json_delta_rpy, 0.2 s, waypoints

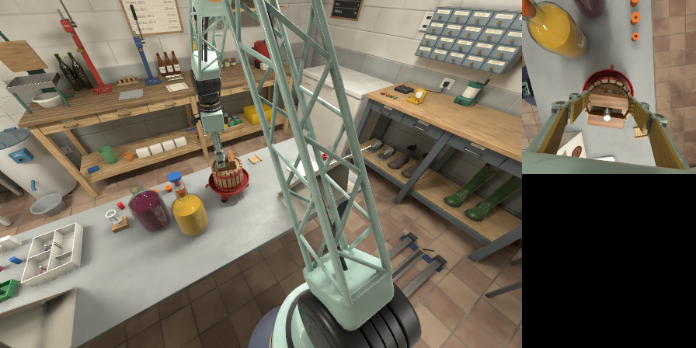R 768 -24 1011, 0 0 -100, 96 -26 0, 100. Camera 51 169 1588, 62 -36 -70, -50 -86 0

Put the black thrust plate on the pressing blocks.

{"arm": {"position": {"x": -0.1, "y": -2.2, "z": 22.0}, "rotation": {"roll": 0.0, "pitch": -0.1, "yaw": 0.5}}}
